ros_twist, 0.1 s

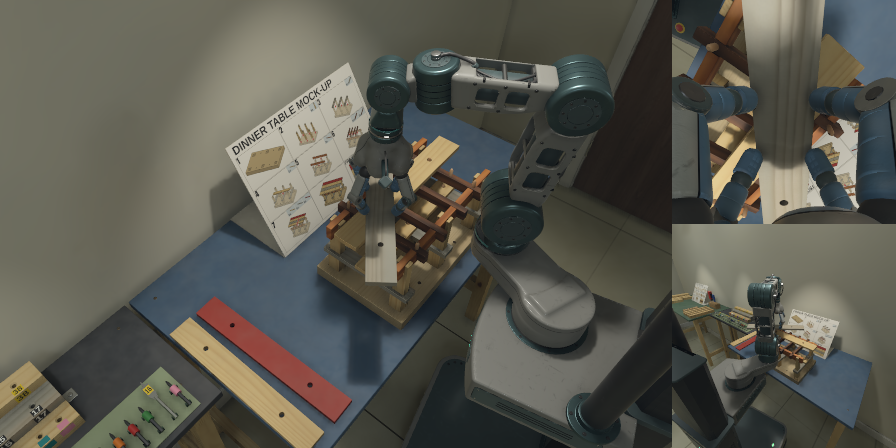R 434 -8 1092, 0 0 -100, 94 -33 0, 67, tips 0 -43 157, 43 0 157, 0 43 157, -43 0 157. Base. Camera 162 686 1881, 30 -57 -76, -88 -47 0

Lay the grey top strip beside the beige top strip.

twist: {linear: {x: -0.039, y: -0.122, z: 0.002}, angular: {x: -0.03, y: -0.02, z: -0.70}}
gripper: {position: 0.052}
thumb: {thumb_x: 0.000, thumb_y: 0.000, thumb_z: 0.000}
index: {index_x: 0.000, index_y: 0.000, index_z: 0.000}
middle: {middle_x: 0.000, middle_y: 0.000, middle_z: 0.000}
ring: {ring_x: 0.000, ring_y: 0.000, ring_z: 0.000}
cmd_vel: {linear: {x: 0.000, y: 0.000}, angular: {z: 0.00}}
